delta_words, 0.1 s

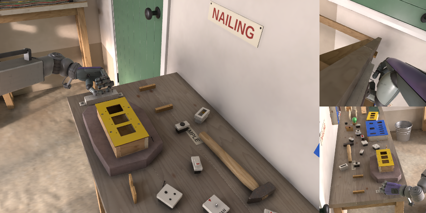R -183 568 799, 56 31 -77, 81 -3 58, 0, tips 18 35 104, 19 61 104, 6 36 87, -8 32 78, -18 32 70. Base. Camera 601, 2 62 79, 100 -3 0

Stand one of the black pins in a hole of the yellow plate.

R left 1 down 2 away 1t500500500i500499500m500500500r500500499l500500500 B500500500
